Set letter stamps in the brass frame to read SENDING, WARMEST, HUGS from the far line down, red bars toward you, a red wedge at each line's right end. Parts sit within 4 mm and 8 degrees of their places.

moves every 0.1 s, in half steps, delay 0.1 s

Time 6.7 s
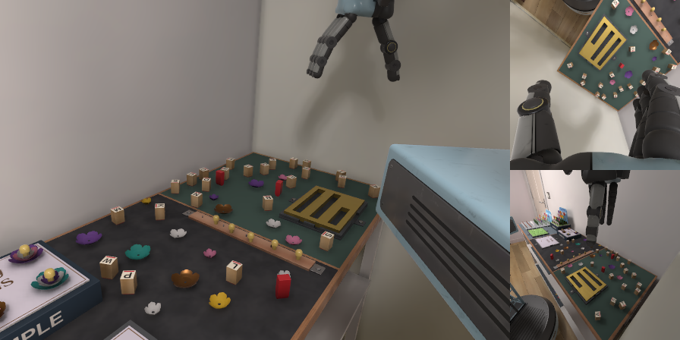C523 R559515441500600500400500496152t500408676i530590678m500590678r470590678e601383353

hold
Ri500503499r500503499
Ri500513494r500513494
Ri500520490r500520490
Ri500528482r500528482
Ri500522485r500522485
Ri500515489r500515489
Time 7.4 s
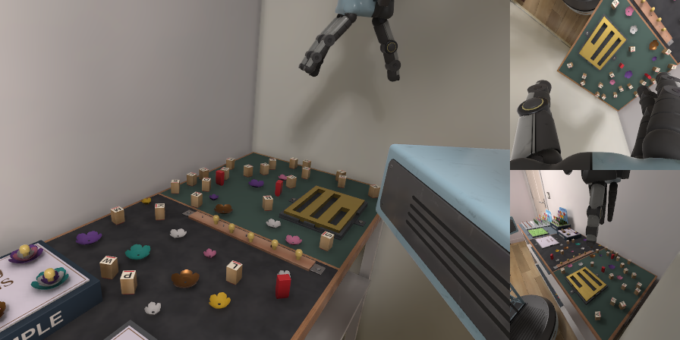C523 R559514441500600500400500496152t500407676i530613666m500590678r470613666e601383353

Ri500508494r500508494
hold
hold
B495500496
B482500485
B466501473
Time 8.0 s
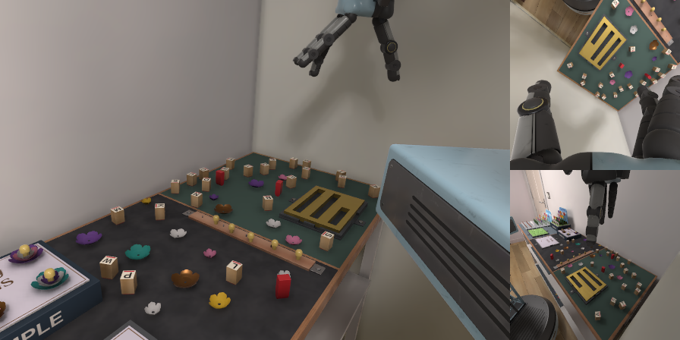C523 R560515441500600500400500496152t500407676i530624658m500590678r470624658e601383352

R503496494 B455501464
B453502462
B459501466
B472501478
B488500491
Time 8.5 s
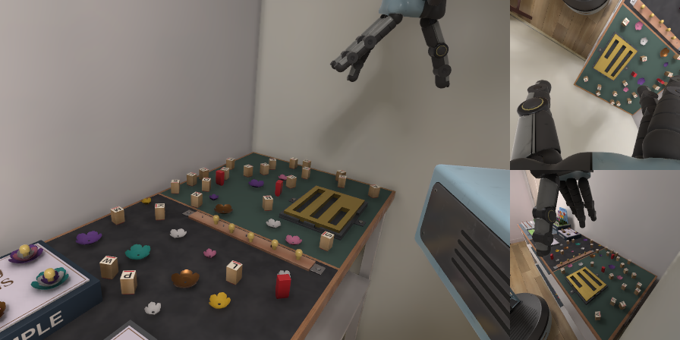C523 R579514423500600500400500508152t500407676i530623658m500590678r470623658e609383330

hold
hold
hold
R499500498
R489508510500498500500t500504500m500496500
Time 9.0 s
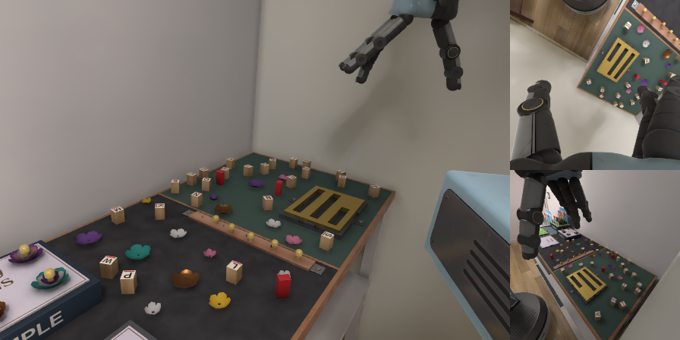C523 R581514420500600500400500510152t500407676i530623658m500590678r470623658e610383327

R480518522500496500500t500507500m500493500
R466526534500494500500t500510500m500490500
R455536544500492500500t500511500m500490500
R443544554500490500500t500510499m500490499
R436552563500488500500t500508499m500490499
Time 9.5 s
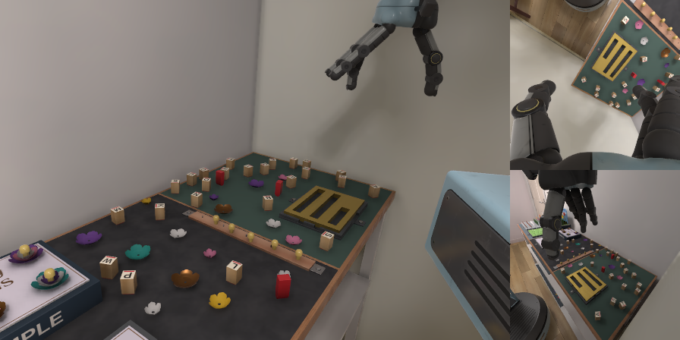C523 R574520427500600500400500506139t500417676i530623658m500580679r470623658e609388337

R429556568503486501500t500507499m500489499
R428558569503486501500t500506500m500489500
R426556570503488501500t500507500m500489500
R426556570503488501500t500507500m500489500
R426558570503486501500t500508500m500488500
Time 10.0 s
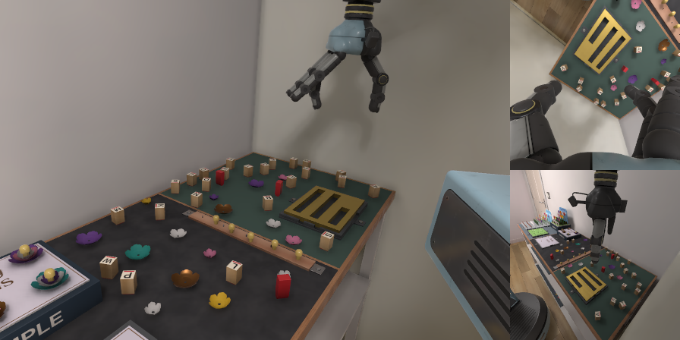C523 R555535445500600499400500494112t500428676i530623658m500563678r470623658e602404360

R427558572503486501500t500509500m500488500
R427558572501486502500t500509500m500488500
R429556571503486501500t500509500m500488500
R431554567503488501500t500509500m500488500
R436548560503488501500t500509500m500488500
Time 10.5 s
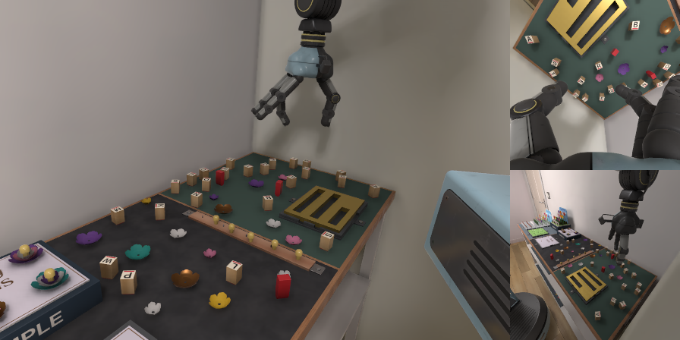C523 R536550464500600499402500481084t500439676i530623658m500546678r470623658e590426379

R446542553503490501500t500509500m500488500
R458534544503492501500t500510500m500488500
R467524533503494501500t500511500m500490500
R478518523503496501500t500512500m500496500
R489508513t500512500m500497500
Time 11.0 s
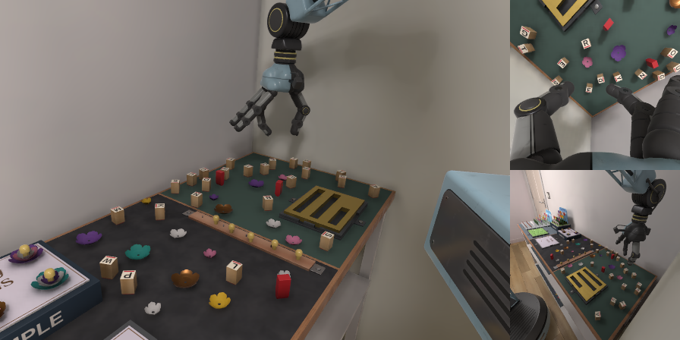C523 R522561477500600499404500473054t500452676i530623658m500529678r470623658e579445389

Rt500512500
Rt500512500
Rt500503499m500496499
R500500500t500510497i500499501m500482495r500499501
Rt500502500i500501499m500500501r500501499
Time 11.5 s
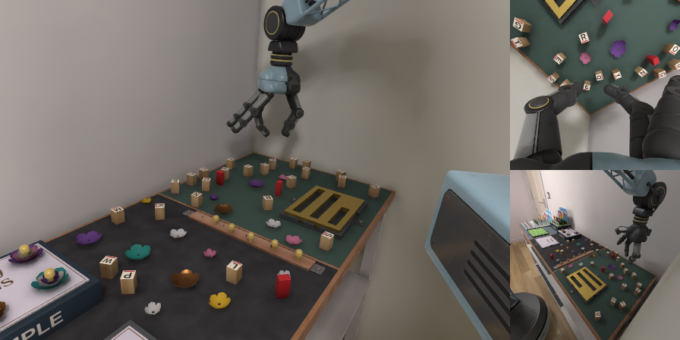C523 R521562479500600500404500472036t500467676i530623658m500526678r470623658e578447389

R503500492500502500500t500504500m500504501
R508502476500506500500t500500501m500505501
R514504457500512500500t500502501i500502498m500504501r500502498
R518506439498518501500
R521510419499524503500
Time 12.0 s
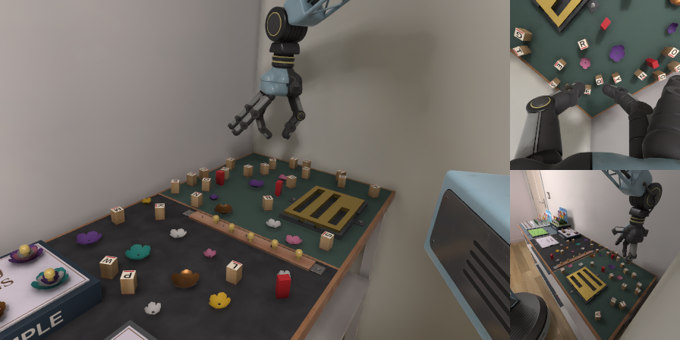C523 R522563474500600500403500477029t500471676i530623659m500523677r470623659e580443387

R526512403499528503500t500501500i500503497r500503497
R531512394499532503500m500501500
R532514389498534501500
R533516386498534501500
R532514387498532501500
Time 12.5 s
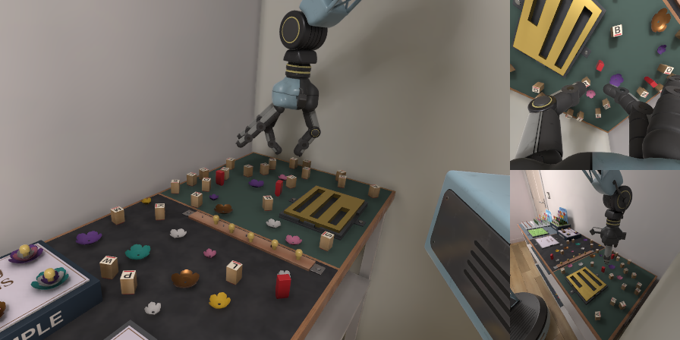C523 R529566449498600501400498504030t500472676i530622659m500525678r470622659e584423377

R533514386498532501500
R532514387499534503500
R532516387499534503500
R532516387498534501500
R532518391498532501500
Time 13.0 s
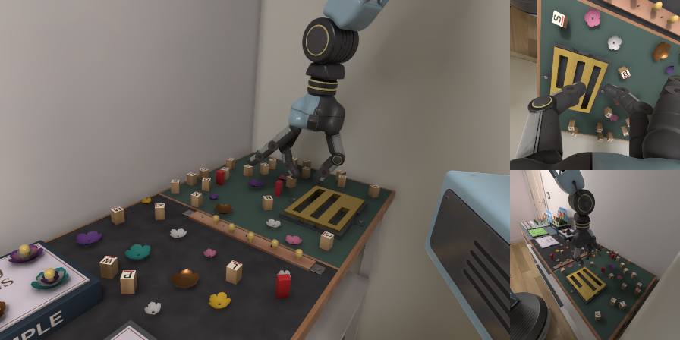C523 R537570418496600502406496535030t500472676i530622659m500526678r470622659e582408363

R528518398498530501500
R526520410498526501500
R521524428500520500500
R514526452500514500500
R506528477
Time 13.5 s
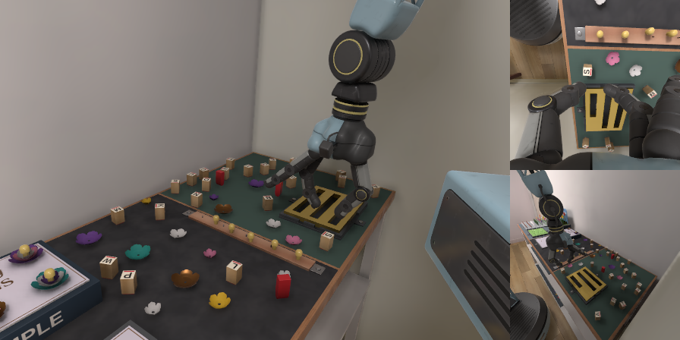C523 R544576392495600504419494558030t500472676i530622659m500526678r470622659e576401353

R503524492
hold
R500502500
hold
hold
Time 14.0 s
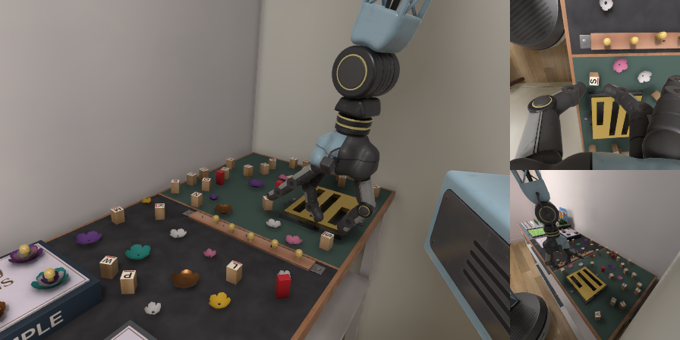C523 R545580389496600504420494560030t500472676i530622659m500526678r470622659e573403355

R500518500t500501500m500499500
R497536499
R498540501
R498530501
R502516499
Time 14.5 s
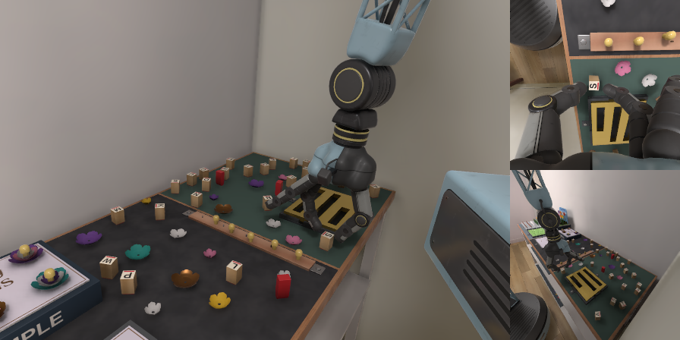C523 R545587389496600503420495560029t500473676i530622659m500525678r470622659e570407359

hold
hold
hold
R499498498t500504500i500502498m500496500r500502498
Rt500505500m500495500
R499498498t500505500m500495500
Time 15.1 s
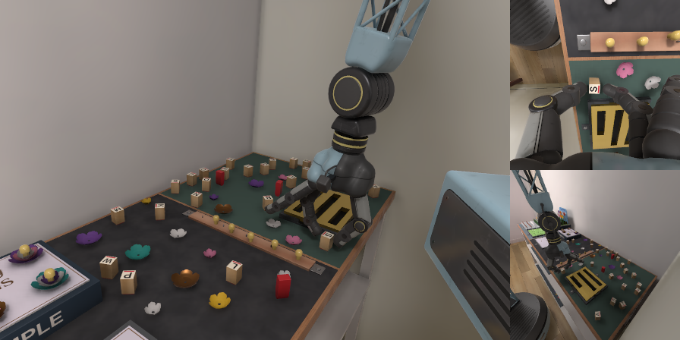C523 R545588389496600504420494560026t500474676i530622660m500523678r470622660e568409360

Rt500505500i500503497m500495500r500503497
Rt500505500m500495500
Rt500508498i500502498m500488496r500502498
Rt500516493i500499501m500475488r500499501
Rt500521490i500495504m500468483r500495504
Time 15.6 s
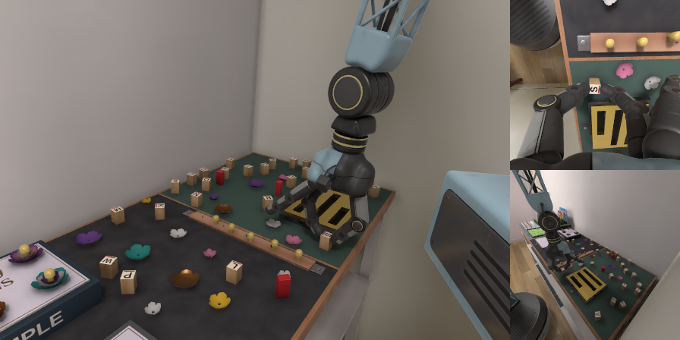C523 R545588389496600504420494560016t500479676i530620661m500518678r470620661e568409360

R500496500t500516493i500493506m500475488r500493506
R500482500t500516493i500492506m500475489r500492506
R501464502500506500500i500493505r500493505
R499454512500526500500i500495503r500495503
R497456520501548502500
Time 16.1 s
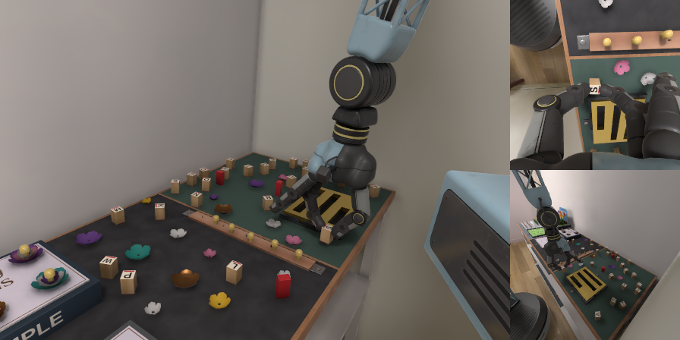C523 R545583389496600504423494563014t500480675i530608670m500517677r470608670e570406357

R492472529504570503500
R492490533504582503500
R491500534505586502500t500516494i500504497r500504497
R490504532504588500500
R487500531506588499500
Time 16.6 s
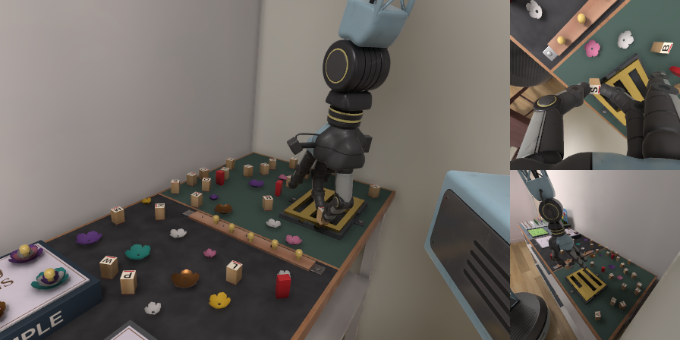C523 R543579398498600509482491598014t500480675i530602674m500517677r470602674e563403350

R486496530506586499500
R485494528505586497500
R487496527504586495500m500476490
R485498528504586495500t500515494
R486498530504586495500
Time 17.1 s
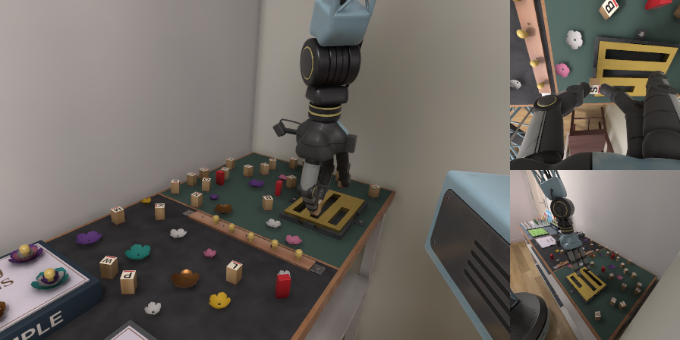C523 R540578406508599510559487580014t500480675i530601674m500517678r470601674e541408342

R487494531504586495500
R487492531503586494500m500477490
R487490531503586492500e431552484
R487490531501586493500e443554494
R491492530502582495500
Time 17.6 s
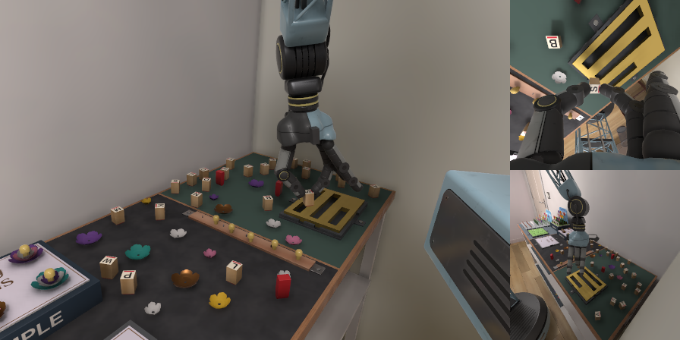C523 R536575414519598501598481511014t500480675i530601674m500517678r470601674e520420336

R491496530500576496500
R491498527498570496500
R494502523498560496500
R498516514499538498500
R500526504500518500500
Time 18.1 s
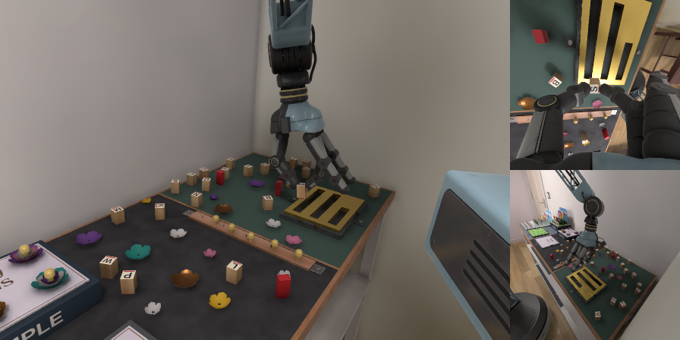C523 R534575420519597488584477451014t500480675i530601674m500517678r470601674e511433339

R501520502
hold
hold
hold
R498516501
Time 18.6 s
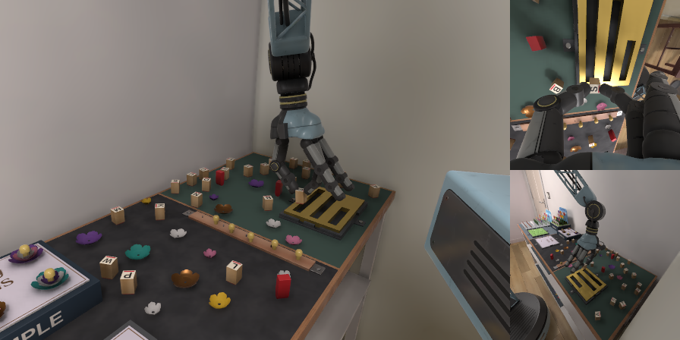C523 R534578421518597487582478447014t500480675i530601674m500517678r470601674e510436341

R498530501502500499500
R498530501
R498520501
R498510501500500500500
R497506504501500502500
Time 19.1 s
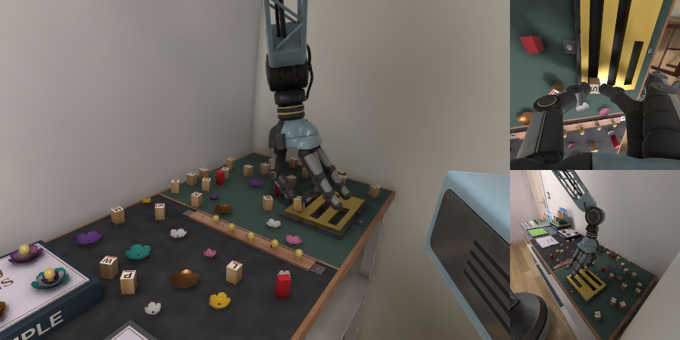C523 R533584421519597488582478447014t500480675i530601674m500517678r470601674e509440343

R502510499508500512500
R508510494513500520500
R513510491512500519500t500516494m500476490
R508514489508500512500t500518493m500475489
R503516489m500474489
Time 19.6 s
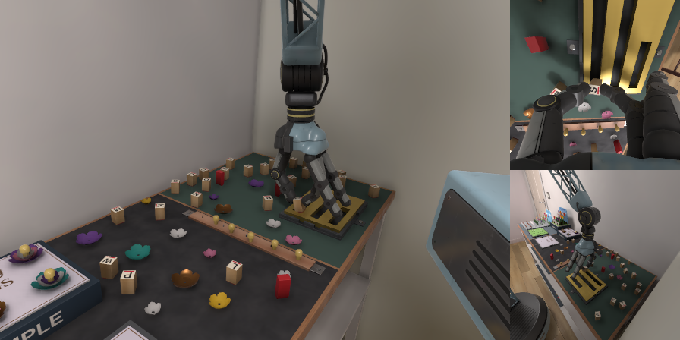C523 R534585421508600496584491446014t500479676i530601674m500517677r470601674e515434344

R503516492501500502500t500519492m500474488
R505516493t500521491m500473488
Rm500472487
Rt500524490m500470486
Rt500526489m500468484
